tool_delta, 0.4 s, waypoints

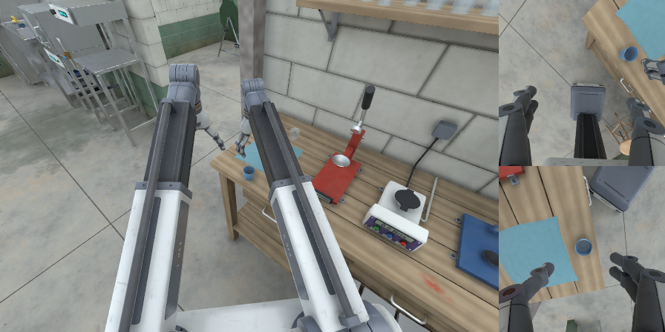R 9 557 636, 0 100 0, -77 0 -64, 82, tips 0 -50 146, 12 49 147, -12 49 147. L -168 477 541, 0 100 0, 100 0 10, 126, tips 0 75 145, 12 -74 147, -12 -74 147. Camera 748, 0 72 69, 100 0 0

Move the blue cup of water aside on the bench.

R491504503499500498501t500500500i500500500m500500500 L500500500
